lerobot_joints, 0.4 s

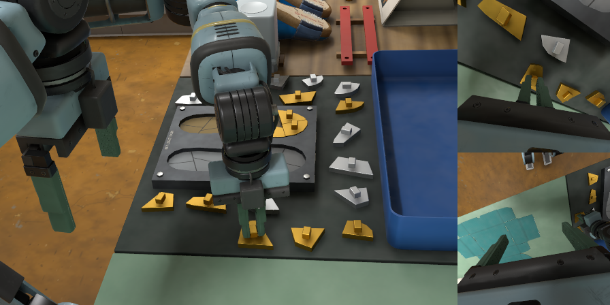R joints 145 36 -81 108 -63 105 -103, 424 -145 299, 0 0 -100, 0 100 0, 110. L joints 123 23 -104 91 92 -77 -3, 533 90 24, 0 0 -100, 94 33 0, 12. Torso joints 359. Base. Camera 715 -590 695, -23 77 -60, 97 23 -9
{"right_j1.pos": 145.1, "right_j2.pos": 36.1, "right_j3.pos": -81.3, "right_j4.pos": 107.7, "right_j5.pos": -63.1, "right_j6.pos": 105.1, "right_j7.pos": -103.2, "right_grip.pos": 100, "left_j1.pos": 123.1, "left_j2.pos": 23.1, "left_j3.pos": -103.5, "left_j4.pos": 91.0, "left_j5.pos": 92.3, "left_j6.pos": -77.5, "left_j7.pos": -3.1, "left_grip.pos": 10, "t1.pos": 359.4, "forward.pos": 0.0, "left.pos": 0.0, "turn_left.pos": 0.0}

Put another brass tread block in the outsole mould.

{"right_j1.pos": 145.1, "right_j2.pos": 36.0, "right_j3.pos": -81.3, "right_j4.pos": 107.7, "right_j5.pos": -63.1, "right_j6.pos": 105.1, "right_j7.pos": -103.1, "right_grip.pos": 100, "left_j1.pos": 125.8, "left_j2.pos": 24.7, "left_j3.pos": -101.3, "left_j4.pos": 92.6, "left_j5.pos": 94.5, "left_j6.pos": -80.8, "left_j7.pos": -3.4, "left_grip.pos": 0, "t1.pos": 359.4, "forward.pos": 0.1, "left.pos": 0.3, "turn_left.pos": 0.0}
